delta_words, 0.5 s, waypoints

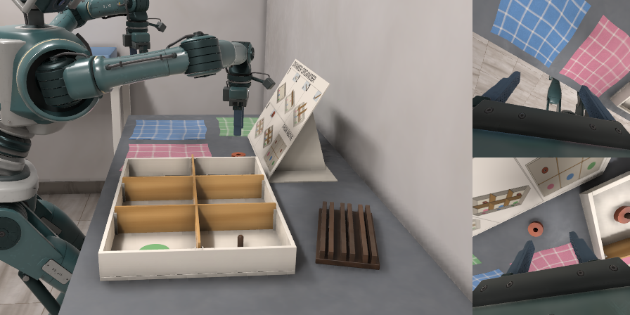R 15 410 1479, 0 100 0, -8 0 -100, 66. L -303 296 1722, 0 100 0, 42 0 -91, 110. Base. Camera 1321, 1 32 95, 100 -2 0

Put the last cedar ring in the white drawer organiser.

R right 9 down 37 away 45 tipaway 0 L right 0 tipaway 0 B500500500
